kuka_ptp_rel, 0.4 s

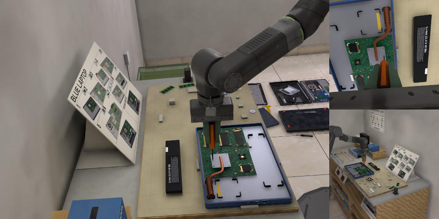R joints -52 48 61 0 71 117, 486 446 128, 0 0 -100, 91 42 0, 17. Torso joints 473. Base. Camera 226 1138 724, 42 -72 -55, -89 -44 -10

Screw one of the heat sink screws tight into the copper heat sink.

PTP_REL {A1 -0.10, A2 -0.25, A3 0.21, A4 -0.25, A5 -0.07, A6 -40.94}
GRIP(0.2)
